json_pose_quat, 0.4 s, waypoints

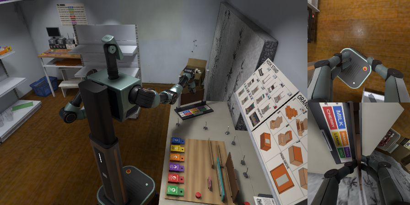R 746 -200 972, 33 -4 -94, 49 86 13, 0, tips 0 -9 145, 12 7 146, -12 8 146. L 53 293 743, -34 14 -93, 82 52 -22, 39, tips 0 29 146, 12 -28 146, -12 -28 147. Base. Camera -654 -901 1878, 64 53 -55, 62 -78 -3
{"right": {"position": [0.746, -0.200, 0.972], "rotation": [0.166, 0.263, 0.950, 0.025], "gripper": 0.000, "thumb": [0.000, -0.009, 0.145], "index": [0.012, 0.007, 0.146], "middle": [-0.012, 0.008, 0.146]}, "left": {"position": [0.053, 0.293, 0.743], "rotation": [0.184, -0.487, -0.853, 0.022], "gripper": 0.039, "thumb": [0.000, 0.029, 0.146], "index": [0.012, -0.028, 0.146], "middle": [-0.012, -0.028, 0.147]}, "base": [0.000, 0.000, 0.000]}

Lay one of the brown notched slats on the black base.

{"right": {"position": [0.746, -0.200, 0.970], "rotation": [0.168, 0.263, 0.950, 0.025], "thumb": [0.000, 0.019, 0.128], "index": [0.012, -0.017, 0.132], "middle": [-0.012, -0.016, 0.134]}, "left": {"position": [0.053, 0.293, 0.741], "gripper": 0.040}}
